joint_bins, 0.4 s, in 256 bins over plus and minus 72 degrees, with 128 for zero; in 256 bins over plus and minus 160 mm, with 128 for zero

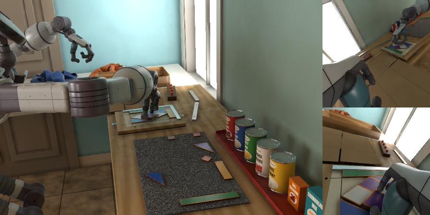R joints 133 43 -104 104 97 -43 10, 745 -26 34, -13 10 -99, 62 78 -1, 25, tips 25 26 134, 25 89 136, 9 55 79. L joints 149 104 -86 127 109 -76 5, 480 441 222, -7 -16 -98, -91 41 0, 19, tips 25 -31 133, 25 -86 135, 9 -54 93. Torso joints 294. Camera 448 -1509 641, 22 91 -35, 97 -26 -6

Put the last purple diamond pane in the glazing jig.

127 128 128 128 127 129 128 21 128 128 128 128 128 128 128 128 128 128 128 128 128 128 128 128 40 128 128 128 128 128 128 128 128 128 128
